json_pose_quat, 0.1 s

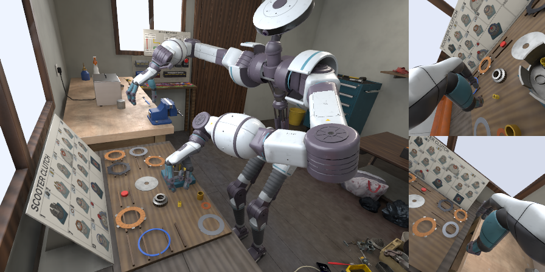R 600 -367 286, 0 1 -100, 100 0 0, 86, tips 22 5 153, 30 111 155, 6 112 154. L 644 150 111, 11 40 -91, -99 6 -9, 15, tips 21 -32 153, 23 -81 155, 9 -54 93. Base. Camera 953 734 647, -51 -74 -44, -84 53 8
{"right": {"position": [0.600, -0.367, 0.286], "rotation": [0.003, -0.709, -0.705, -0.003], "gripper": 0.086, "thumb": [0.022, 0.005, 0.153], "index": [0.030, 0.111, 0.155], "middle": [0.006, 0.112, 0.154]}, "left": {"position": [0.644, 0.150, 0.111], "rotation": [0.180, -0.678, 0.704, 0.110], "gripper": 0.015, "thumb": [0.021, -0.032, 0.153], "index": [0.023, -0.081, 0.155], "middle": [0.009, -0.054, 0.093]}, "base": [0.000, 0.000, 0.000]}

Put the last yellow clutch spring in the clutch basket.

{"right": {"rotation": [0.004, -0.708, -0.706, -0.004]}, "left": {"gripper": 0.013, "thumb": [0.022, -0.034, 0.153], "index": [0.023, -0.079, 0.154], "middle": [0.009, -0.054, 0.091]}}
